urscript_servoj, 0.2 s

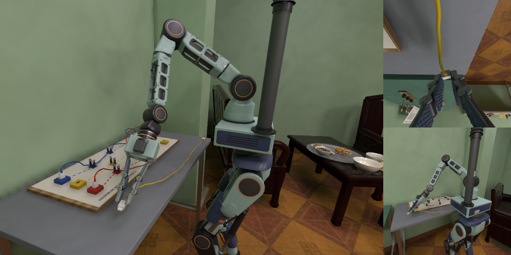R joints -15 53 38 122 -26 -15 132, 282 484 88, -3 69 -73, -95 -24 -18, 17. Torso joints 393. Base. Camera -54 883 456, 31 -90 -29, -94 -34 4
servoj([-0.2567, 0.9260, 0.6679, 2.1338, -0.4577, -0.2610, 2.3066])
rq_move(224)
set_torso([0.393])
set_base([0.000, 0.000, 0.0000])

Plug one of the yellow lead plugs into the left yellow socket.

servoj([-0.3030, 0.8507, 0.6361, 2.0512, -0.4182, -0.0699, 2.1679])
rq_move(255)
